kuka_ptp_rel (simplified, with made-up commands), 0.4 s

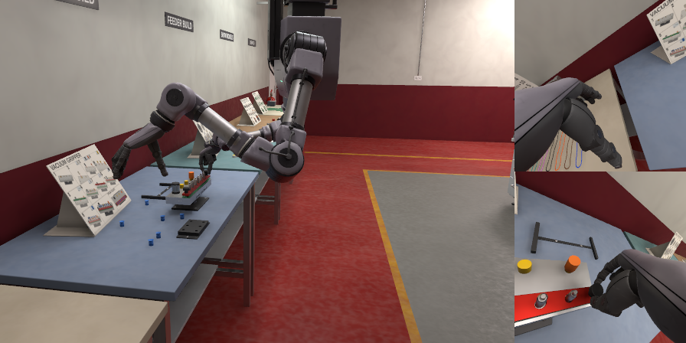R joints -20 30 101 -6 -63 71, 353 -503 120, 0 1 -100, 60 -80 0, 9, tips 15 31 124, 22 64 125, 5 45 62, -12 42 56, -28 39 51. L joints 10 30 120 26 -90 14, 498 376 336, 0 0 -100, -100 0 0, 96, tips 15 12 123, 26 -105 124, 5 -106 125, -16 -106 122, -40 -102 103. Torso joints 689. Base. Camera 293 1498 615, -9 -97 -24, -100 9 1

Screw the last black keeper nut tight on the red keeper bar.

R: PTP_REL {A1 15.22, A2 -8.82, A3 -11.20, A4 -7.80, A5 -28.22, A6 29.95}
R: GRIP(0.0)
R: SET_thumb({thumb_x -0.5, thumb_y -1.3, thumb_z 0.8})
R: SET_index({index_x 0.5, index_y 1.8, index_z 1.0})
R: SET_ring({ring_x 0.0, ring_y 1.2, ring_z -0.3})
L: PTP_REL {A1 -0.06, A2 0.04, A3 0.05, A4 0.02, A5 0.01, A6 0.04}
